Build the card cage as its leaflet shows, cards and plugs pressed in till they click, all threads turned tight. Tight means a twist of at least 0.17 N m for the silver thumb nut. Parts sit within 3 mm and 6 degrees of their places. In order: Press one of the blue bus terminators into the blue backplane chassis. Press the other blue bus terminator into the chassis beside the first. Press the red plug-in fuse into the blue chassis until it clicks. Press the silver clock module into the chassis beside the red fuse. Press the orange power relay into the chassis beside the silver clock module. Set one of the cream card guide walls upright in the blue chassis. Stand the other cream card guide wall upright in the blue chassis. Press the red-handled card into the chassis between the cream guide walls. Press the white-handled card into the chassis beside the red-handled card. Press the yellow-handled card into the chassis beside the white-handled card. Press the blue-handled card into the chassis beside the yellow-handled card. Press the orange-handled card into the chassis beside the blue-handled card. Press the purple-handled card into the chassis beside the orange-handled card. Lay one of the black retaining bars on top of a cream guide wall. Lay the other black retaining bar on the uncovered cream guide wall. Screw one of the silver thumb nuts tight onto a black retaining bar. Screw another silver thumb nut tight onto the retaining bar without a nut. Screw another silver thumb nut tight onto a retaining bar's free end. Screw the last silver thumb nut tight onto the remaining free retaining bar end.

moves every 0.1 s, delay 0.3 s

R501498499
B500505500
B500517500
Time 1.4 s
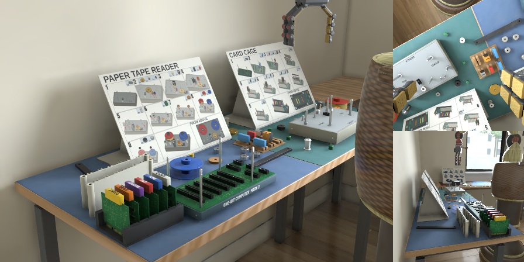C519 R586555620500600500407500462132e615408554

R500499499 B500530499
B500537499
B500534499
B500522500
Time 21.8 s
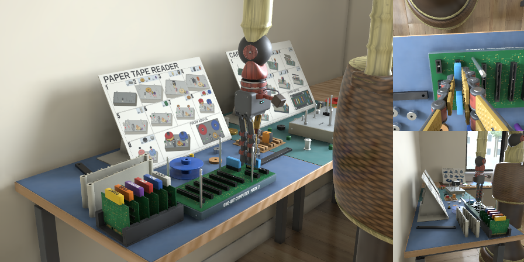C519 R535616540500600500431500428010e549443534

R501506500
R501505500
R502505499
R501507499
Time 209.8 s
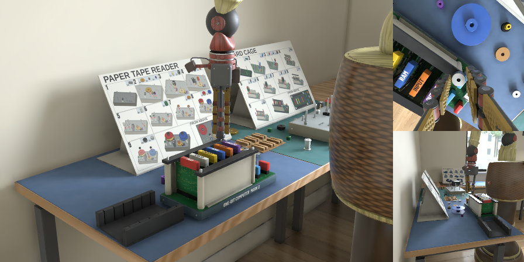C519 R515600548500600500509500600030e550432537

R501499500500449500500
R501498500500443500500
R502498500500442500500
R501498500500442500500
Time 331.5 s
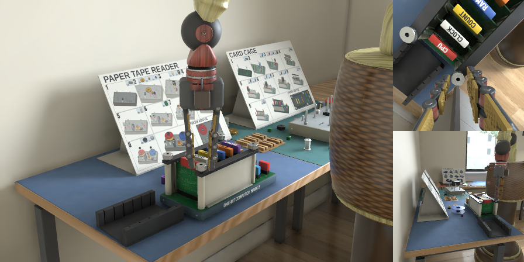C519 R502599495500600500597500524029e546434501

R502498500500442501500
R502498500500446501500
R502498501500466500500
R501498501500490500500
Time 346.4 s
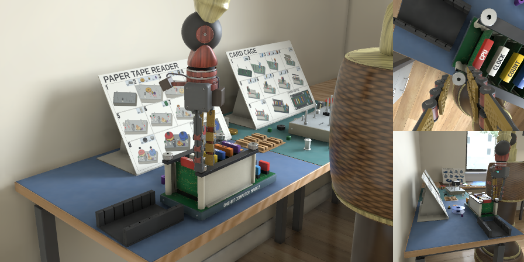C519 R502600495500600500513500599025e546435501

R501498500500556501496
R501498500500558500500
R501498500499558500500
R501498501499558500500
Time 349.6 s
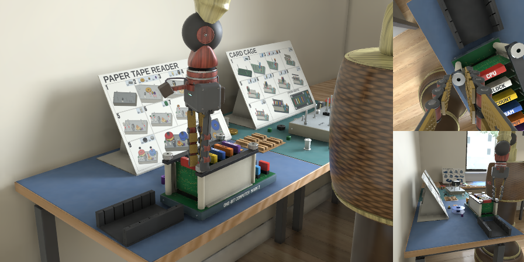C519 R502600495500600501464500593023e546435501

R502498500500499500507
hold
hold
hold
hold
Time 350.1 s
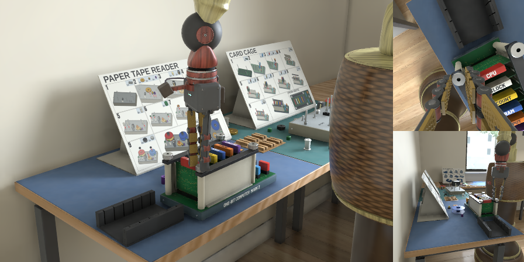C519 R502600495500600501464500593028e546435501

R501498500500497500500
R501498500500478500500
R501498500500458500500
R501498500500447500500
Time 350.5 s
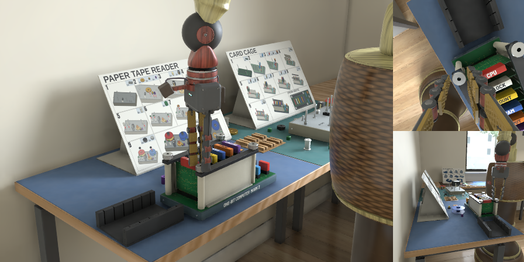C519 R502600495500600501462500592030e546435501

R501498501500445500500
R501498501500445500500
R501498501500446500500
R501498500500446500500
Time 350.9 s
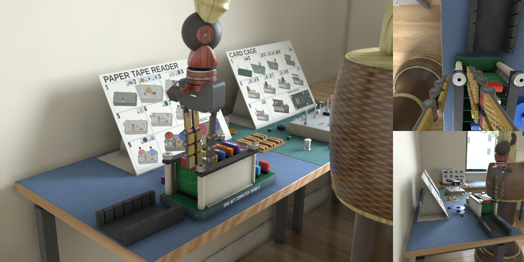C519 R502600495500600501417500556030e546435501

R501498500500445500500
R501498500500445500500
R502499500500445500500
R502499500500445500500
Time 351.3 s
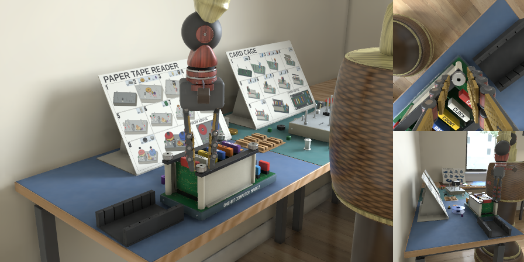C519 R502600495500600500404500472030e546435501

R501498500500445500500
R501498500500445500500
R501498500501445500500
R501498500501445500500
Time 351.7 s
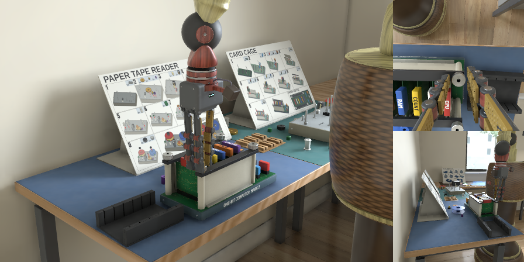C519 R502600495500600500453500412030e546435501

R501498500500445500500
R501498500500445500500
R502498500500446500500
R502498500500446500500
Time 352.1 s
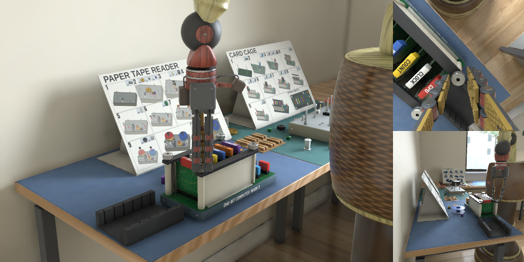C519 R502600495500600501520501402030e546435501

R502499500500445500500
R501499500500445500500
R501498500500449500500
R501498500500467500500
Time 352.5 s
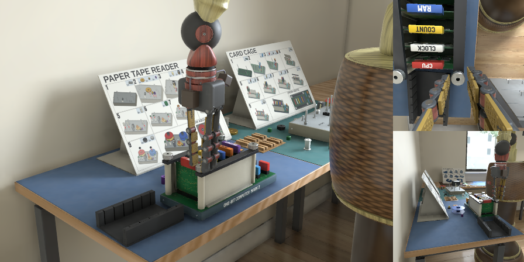C519 R502600495500600500588500453030e546435501

R502498500500487501500
hold
R502498500500500500470
hold
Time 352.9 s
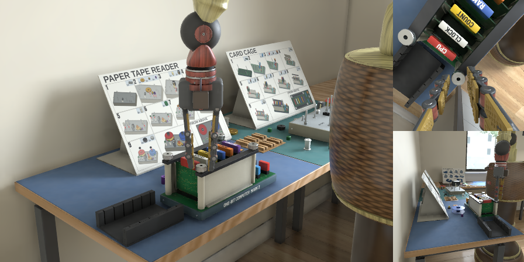C519 R502600495500600500600500501030e546435501

hold
hold
hold
hold
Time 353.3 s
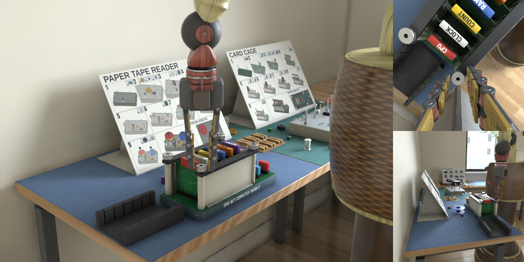C519 R502600495500600500600500501027e546435501

hold
hold
R502498501500504500500
R502498501500522500500
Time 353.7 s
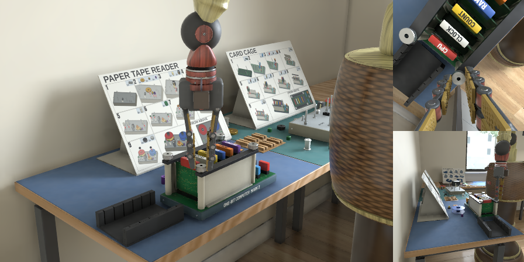C519 R502600495500600500600500501023e546435501

R502498501500542500500
R502498501500553500500
R502498501500555500500
R502498501500555500500
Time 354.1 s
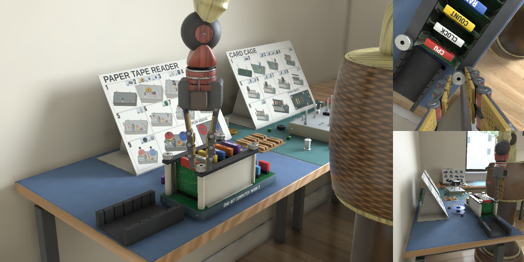C519 R502600495500600500596500472022e546435501

R503498501500555500500
R503498501500556500500
R503498500500556500500
R503498500500555500500
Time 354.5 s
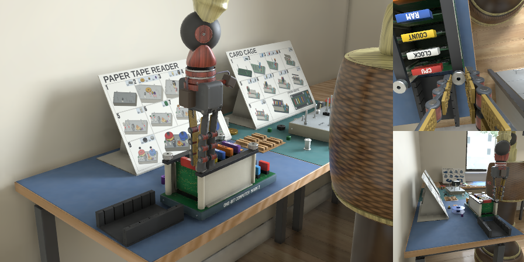C519 R501600495500600500548500412022e546435501

R503498500500555500500
R503498500500556500500
R503498500499556500500
R503498500499555500500
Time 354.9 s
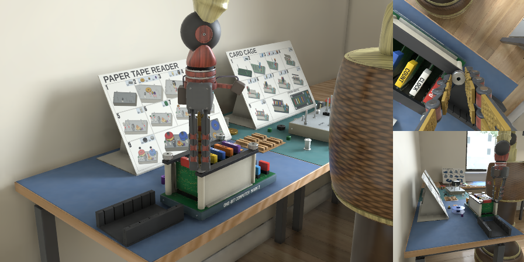C519 R502600495500600501472501404022e546435501

R503498499499555500500
R503498499499556500500
R503498499500556500500
R502498499500556500500
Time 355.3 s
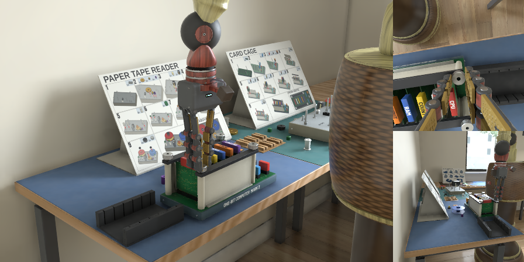C519 R502600496500600500412500452022e546435501

R502498500500556501500
R502498500499557501500
R502499500499557500500
R502499500499557500500
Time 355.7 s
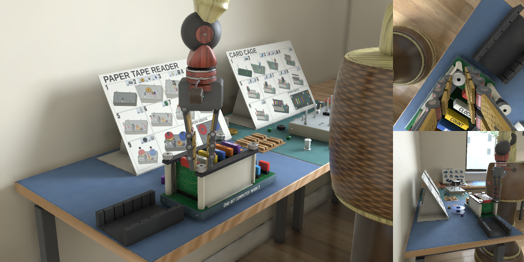C519 R502600495500600501404500528023e546435501

R503499501500553500500
R503498500500535500500
hold
hold
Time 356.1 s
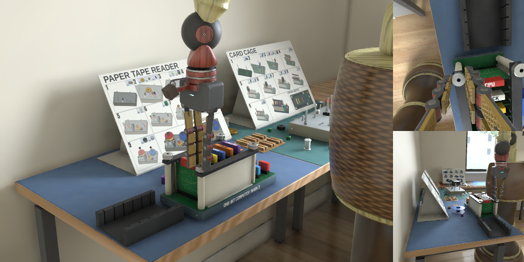C519 R502600495500600500450500587023e546435501

hold
R503498500500502500510
R503498500500502500508
hold
hold
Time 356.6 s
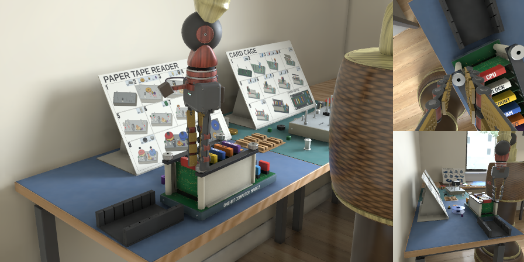C519 R502600495500600500461500592022e546435501

hold
hold
R501492501
R500482500
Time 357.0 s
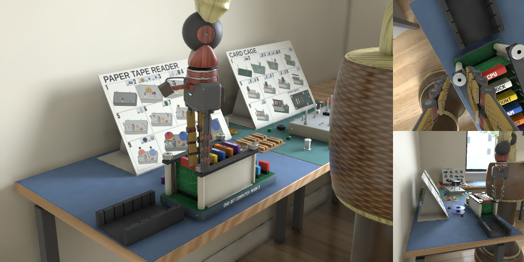C519 R502600495500600500462500593030e546435501

R500468500500500500539
R502455500
R502448500
R501446500
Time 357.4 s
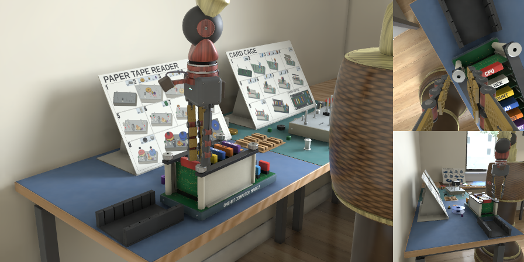C519 R502593495500600500462500593030e550430502

R501453500
R500463500
R502478500
R501489500
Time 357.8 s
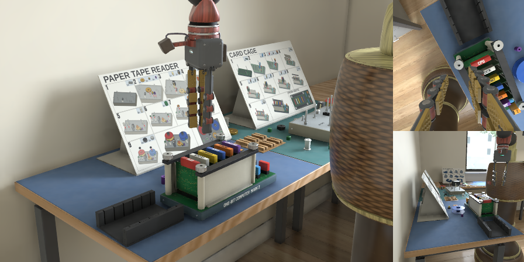C519 R502573495499600500462499593043e562417504

hold
hold
hold
hold
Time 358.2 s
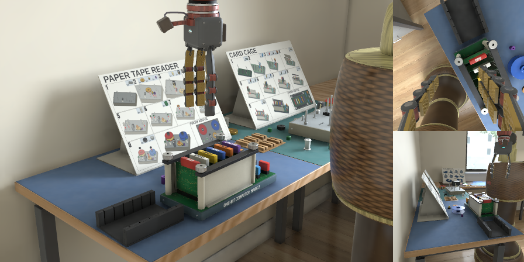C519 R502567495500600500462500593069e565414504

hold
hold
hold
hold
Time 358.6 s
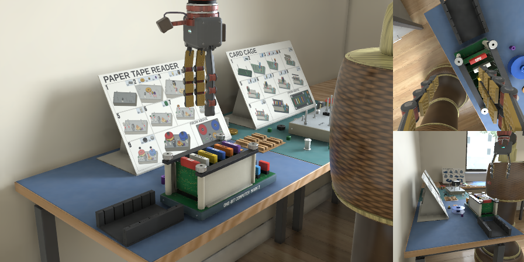C519 R502567495500600500462500593069e565414504

hold
hold
hold
hold
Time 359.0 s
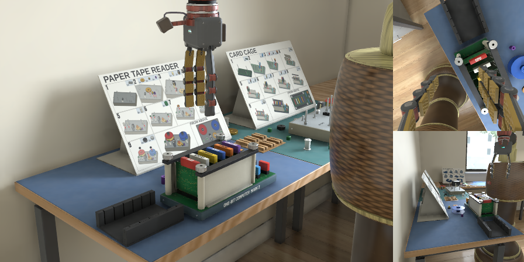C519 R502567495500600500462500593069e565414504

done
